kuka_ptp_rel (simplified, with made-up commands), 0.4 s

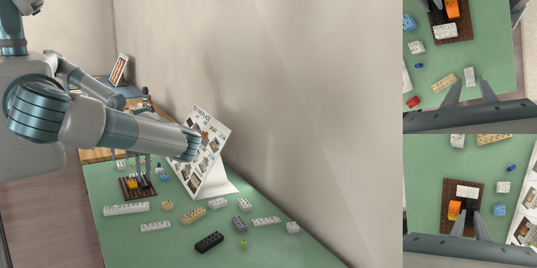R joints 65 -9 -91 87 -115 92 16, 445 203 37, 0 0 -100, 99 -17 0, 24. L joints 93 75 -123 124 72 -65 -48, 420 428 52, 0 0 -100, -98 18 0, 47. Torso joints 723. Base. Camera 19 -996 675, 47 81 -34, 86 -50 0

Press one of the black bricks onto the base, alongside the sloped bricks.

R: PTP_REL {A1 -0.01, A2 0.07, A3 -0.06, A4 0.15, A5 -0.17, A6 -0.04, A7 0.11}
R: GRIP(39.5)
L: PTP_REL {A1 -0.06, A2 -0.04, A3 -0.03, A4 -0.02, A5 -0.07, A6 0.07, A7 0.05}
